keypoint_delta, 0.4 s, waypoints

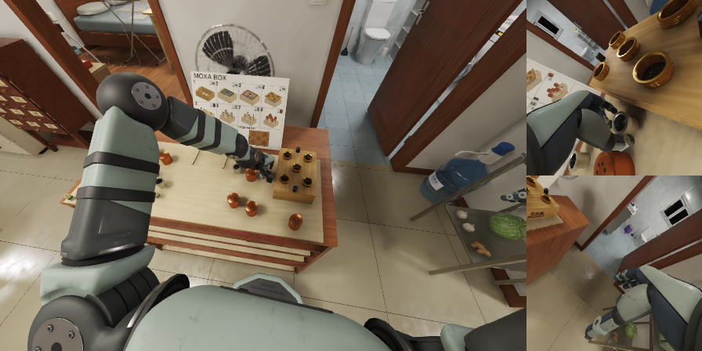R 506 327 127, 1 100 1, 23 -1 97, 81, tips 13 -10 103, 18 89 104, 3 90 105, -11 90 102. L 14 568 424, 0 100 1, -56 1 -83, 29, tips 12 -10 105, 12 -68 106, 5 -37 62, -9 -34 55. Base. Head 11 54. Camera 614, 0 81 58, 100 0 0

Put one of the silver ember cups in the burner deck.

R500500500 L500500500507500510494500491t500492500i500508500m500500500r500500500 B500500500
